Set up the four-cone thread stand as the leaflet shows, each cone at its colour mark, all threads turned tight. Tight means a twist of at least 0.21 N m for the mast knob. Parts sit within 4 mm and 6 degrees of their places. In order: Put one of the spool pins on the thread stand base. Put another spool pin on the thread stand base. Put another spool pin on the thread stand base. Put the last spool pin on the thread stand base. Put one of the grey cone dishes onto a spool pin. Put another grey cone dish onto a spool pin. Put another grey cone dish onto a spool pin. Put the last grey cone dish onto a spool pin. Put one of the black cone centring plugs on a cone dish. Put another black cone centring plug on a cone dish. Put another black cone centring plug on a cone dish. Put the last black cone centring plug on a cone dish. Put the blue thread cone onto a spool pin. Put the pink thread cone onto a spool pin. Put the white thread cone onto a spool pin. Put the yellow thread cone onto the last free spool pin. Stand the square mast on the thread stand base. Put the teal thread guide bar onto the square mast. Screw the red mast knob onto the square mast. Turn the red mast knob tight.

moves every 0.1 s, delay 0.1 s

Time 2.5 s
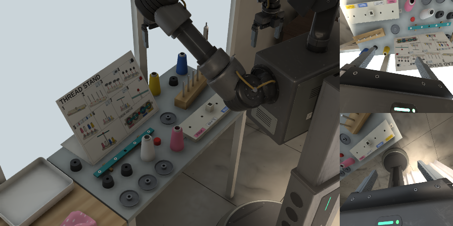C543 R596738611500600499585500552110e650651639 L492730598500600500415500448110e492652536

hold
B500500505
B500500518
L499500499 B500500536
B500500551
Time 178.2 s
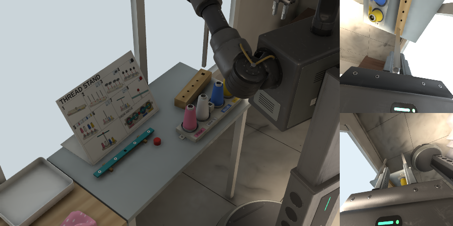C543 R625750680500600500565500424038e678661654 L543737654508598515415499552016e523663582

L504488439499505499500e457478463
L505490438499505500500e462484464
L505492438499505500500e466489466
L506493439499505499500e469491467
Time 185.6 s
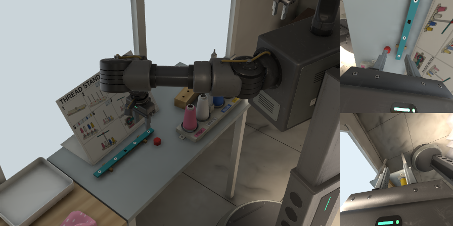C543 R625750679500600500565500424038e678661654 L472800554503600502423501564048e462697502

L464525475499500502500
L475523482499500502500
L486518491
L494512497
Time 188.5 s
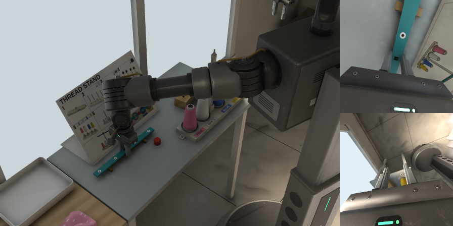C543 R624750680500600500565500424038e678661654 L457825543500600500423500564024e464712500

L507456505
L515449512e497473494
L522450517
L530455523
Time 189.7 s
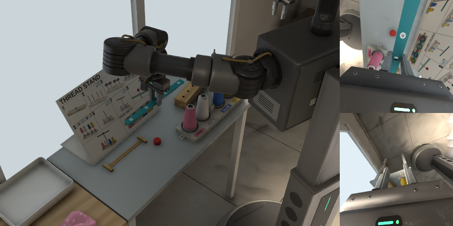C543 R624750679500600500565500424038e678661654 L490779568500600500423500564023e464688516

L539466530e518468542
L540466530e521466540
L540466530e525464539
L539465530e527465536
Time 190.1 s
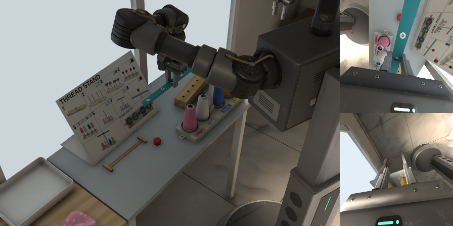C543 R625750680500600500565500424038e678661654 L504767579500600500423500563023e471675533

L539465531
L539465530
L540465530e532474531
L539466530e539466528
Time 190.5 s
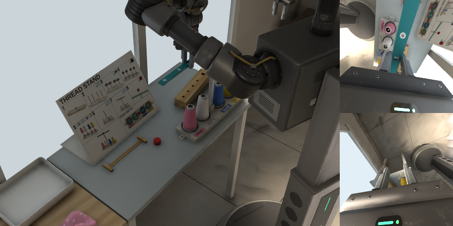C543 R625750680500600500565500424038e678661654 L521751593500600500423500563023e482663547

L539466530e541466525
L537468528e537474521
L533472525e532482519
L524483518
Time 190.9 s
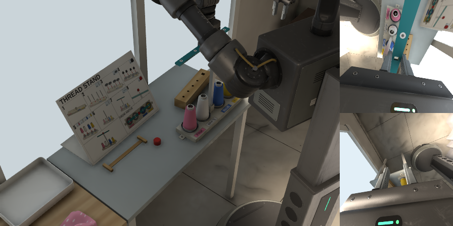C543 R625750680500600500565500424038e678661654 L537738604500600500423500563023e497650557

L515493512
L507502506
L503505503
L501504501
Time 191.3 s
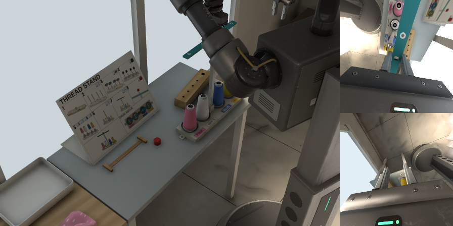C543 R625750680500600500565500424038e678661654 L542736609500600500423500564023e504648562

hold
hold
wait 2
L503500494
L506501489500499500500
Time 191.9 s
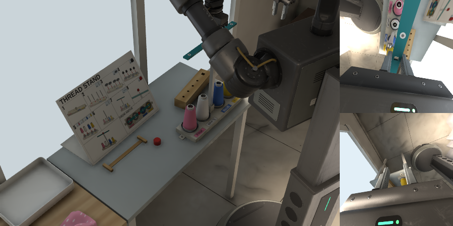C543 R625750680500600500565500424038e678661654 L542737609500600500423500564023e504649563

L508505486
L508509487500498500500
L505513491
L503514495
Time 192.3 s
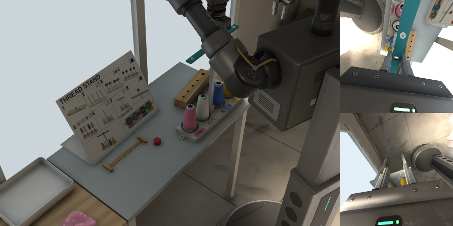C543 R625750679500600500565500424038e678661654 L545739604500600501422500562023e503650563

L501513499
L500511500
L500510500
L500510499
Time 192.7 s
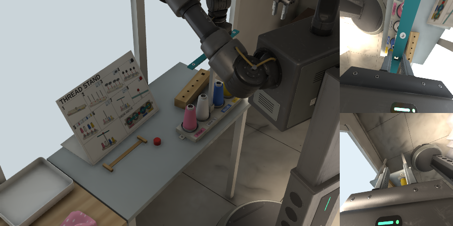C543 R625750680500600500565500424038e678661654 L546743603500600500421500562023e502653564

L500511499
L500511500
L500509500
L500506500
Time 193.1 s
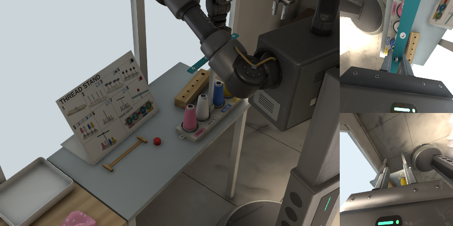C543 R625750679500600500565500424038e678661654 L546748603500600500421500562023e502656566

L500504500
hold
hold
hold
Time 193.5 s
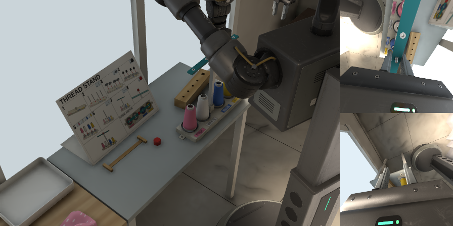C543 R625750679500600500565500424038e678661654 L546749603500600501421500562023e502657566

L499503500499500500524
hold
L500503499500500500500
hold
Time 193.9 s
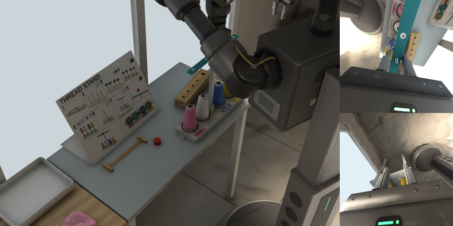C543 R625750679500600500565500424038e678661654 L546750603500600500421500562039e502658567

L500498500
L500493500e502492497
L499486500
L496476499
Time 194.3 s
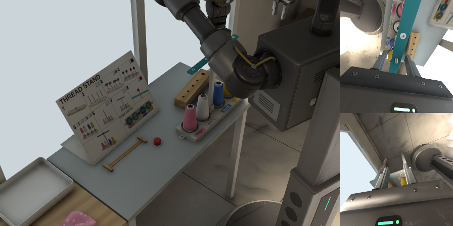C543 R625750679500600500565500424038e678661654 L546749603500600500421500562047e502657566

L492471498500500500503
L482475496
L471486494
L458498493
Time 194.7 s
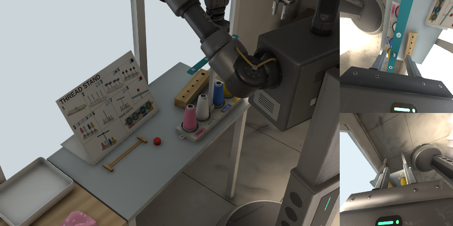C543 R625750680500600500565500424038e678661654 L542740603500600500422500562050e501650561

L449507492e473506475
L445512491500501500500e472508473
L444513490e474510473
L445514488
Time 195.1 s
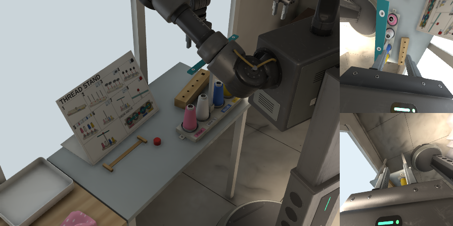C543 R624750680500600500565500424038e678661654 L524741600500600500422500562050e490652551

L447517486
L450522483
L454528480500501501500
L460534477e480521477
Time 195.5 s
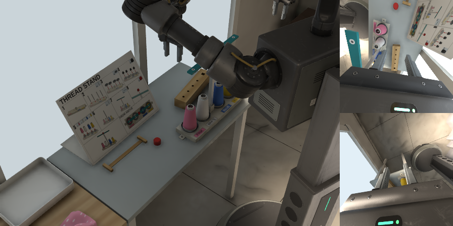C543 R625750679500600500565500424038e678661654 L503748594500600500422500563050e480658540

L467538474e481523477
L476542471e482525478
L484545470500500500500e483529479
L491547469e483537478
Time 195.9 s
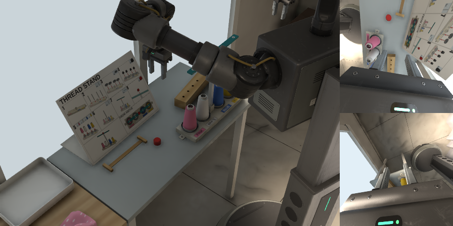C543 R625750680500600500565500424038e678661654 L490761586500600500423500563050e472668531

L496548468e485539479
L501548468e487541479
L503548469e490540481
L504549470e492539481
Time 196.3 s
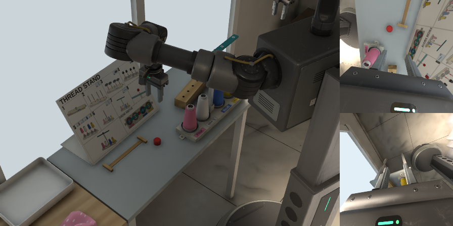C543 R624750680500600500565500424038e678661654 L486782572500600500423500563050e466683523

L504549471e495534485
L503550477500501500500e497532489
L502549483e499538490
L501541489
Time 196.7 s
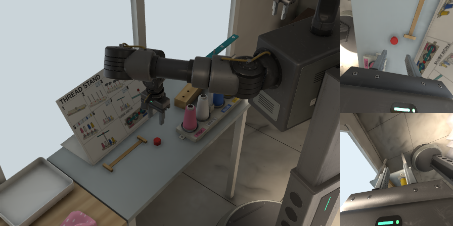C543 R625750679500600500565500424038e678661654 L488802561500600500423500564050e464697517

L501530494
L500518499
L501510500
hold
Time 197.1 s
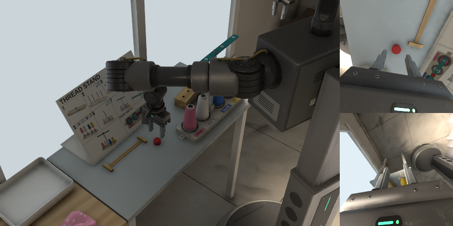C543 R624750679500600500565500424038e678661654 L488814558500600500423500564050e464707516

L500501500
hold
hold
hold
L501507500
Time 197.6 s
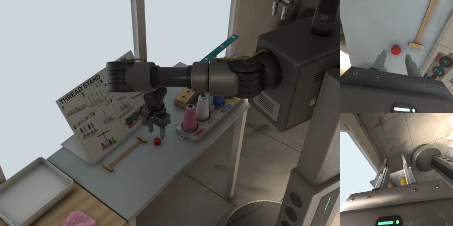C543 R625750679500600500565500424038e678661654 L488816558500600500423500564050e465708516

L501515501
L501523501
L500526501
L500521500
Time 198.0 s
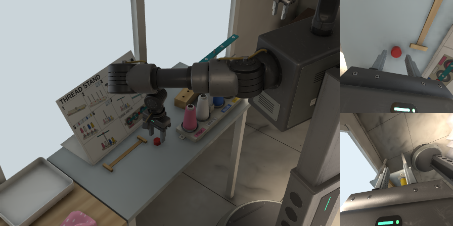C543 R625750679500600500565500424038e678661654 L488821558500600500423500564050e465711518

L500512500
hold
L500501500
hold
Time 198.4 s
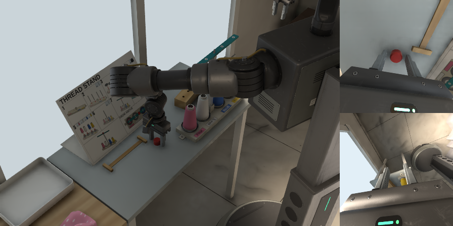C543 R625750679500600500565500424038e678661654 L488827558500600500423500564050e466715519

L500500500500499500472
hold
L500500500500500500500
hold
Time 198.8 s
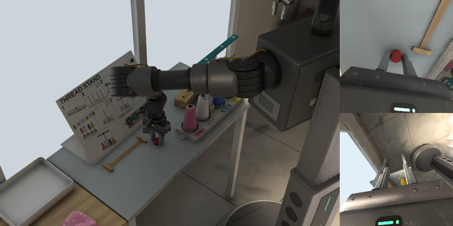C543 R625750680500600500565500424038e678661654 L488827558500600500423500563033e466715519

hold
hold
L500496499
L500490500
L500478502e497485499
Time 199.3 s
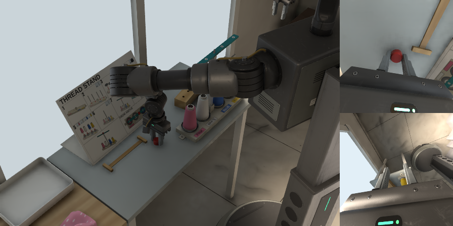C543 R625750680500600500565500424038e678661654 L488826558500600500423500564031e466715519

L502464507e496476501
L504455514e497471506
L505452523
L507452530
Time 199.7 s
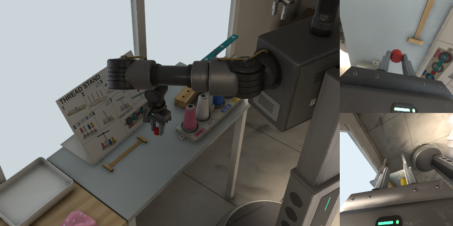C543 R625750679500600500565500424038e678661654 L489812562500600501423500564031e465707519

L508454534
L508454536
L508454537e508470527
L509454536e510469527
